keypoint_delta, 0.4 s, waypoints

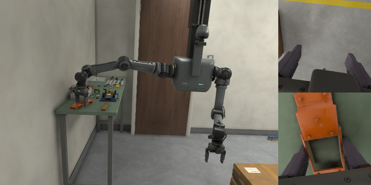R -423 459 1372, 0 100 0, -93 0 37, 67. L 549 742 1119, 0 100 0, -100 0 4, 94. Base. Camera 1325, 1 25 97, 100 -5 0

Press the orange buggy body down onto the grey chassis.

R500489500490500504510500496 L500500500 B500500500
